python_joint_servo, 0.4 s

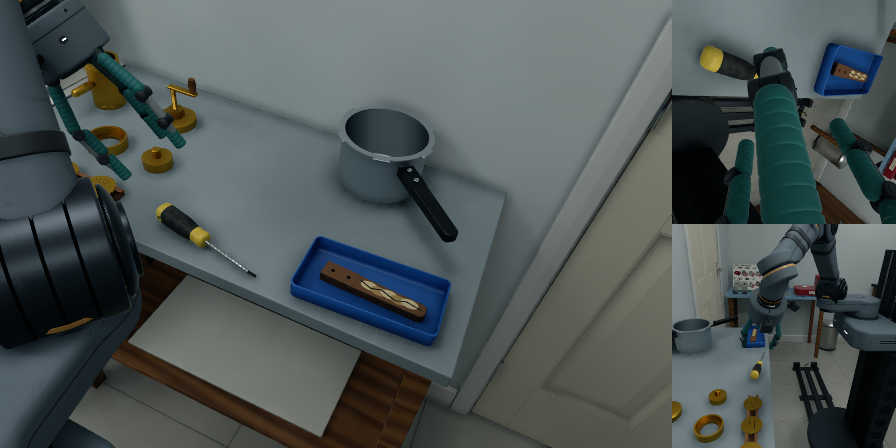R joints -9 -45 35 91 -55 94 -26, 502 187 160, 16 -54 -82, 85 -34 39, 90. Torso joints 719. Base. Camera 66 -242 592, 68 23 -69, 41 -91 10
arm.servo_j([-0.150, -0.785, 0.615, 1.580, -0.969, 1.636, -0.450])
arm.gripper.move(0.090)
torso.move(0.719)
base.move(0.000, 0.000, 0.000)

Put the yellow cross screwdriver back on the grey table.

arm.servo_j([-0.082, -0.901, 0.373, 1.721, -0.954, 1.550, -0.407])
